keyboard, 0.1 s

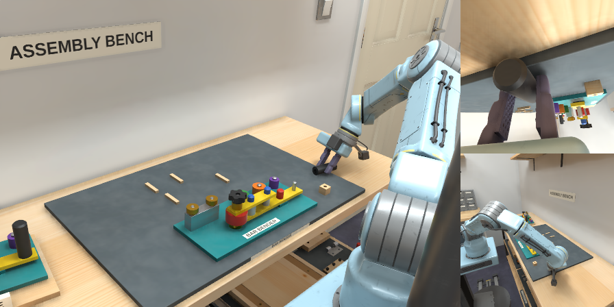R 311 593 1124, -43 86 -25, 51 1 -86, 24. Base. Camera 622, 2 44 90, 100 -5 0

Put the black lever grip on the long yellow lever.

> a2 r4 s2 x10
